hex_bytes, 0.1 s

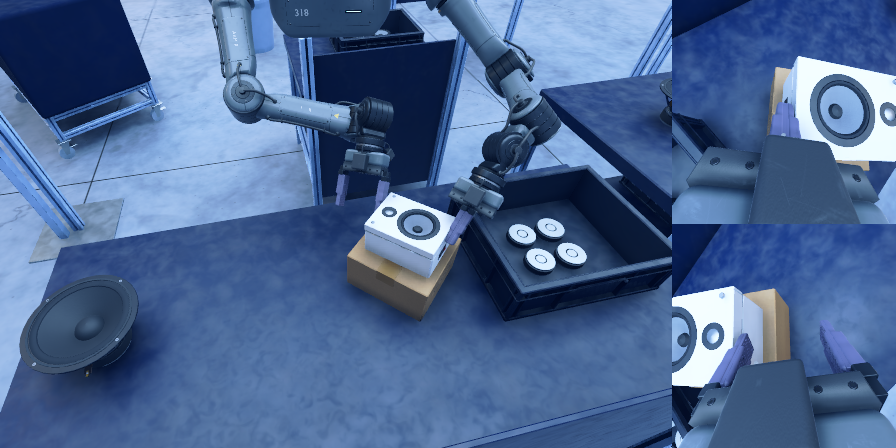R 41 619 636, -18 74 -65, -88 17 45, 90. L 231 607 516, -48 70 -53, -78 -7 62, 0. Base. Camera 788, -2 73 68, 100 2 0

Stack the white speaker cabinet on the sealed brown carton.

7FA8308028008008000007FC7D37F6800800800FFF800800800
